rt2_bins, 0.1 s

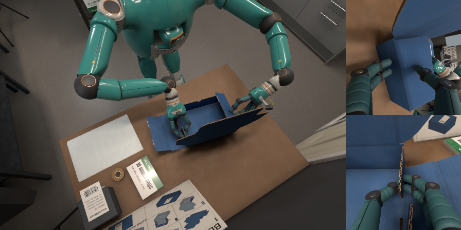R 583 -136 29, 77 -4 -63, -6 -100 -2, 0, tips 0 -9 146, 12 7 146, -12 5 146. L 609 112 88, 9 -83 -56, -33 -55 77, 49, tips 0 34 145, 12 -33 147, -12 -33 146. Base. Camera 782 -291 808, -36 18 -92, 42 91 1

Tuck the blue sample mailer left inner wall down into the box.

0 128 128 128 128 128 128 255 128 128 128 128 128 128 128 128 128 128 128 127 131 127 128 163 128 125 127 128 131 128 128 131 128 128 128 128
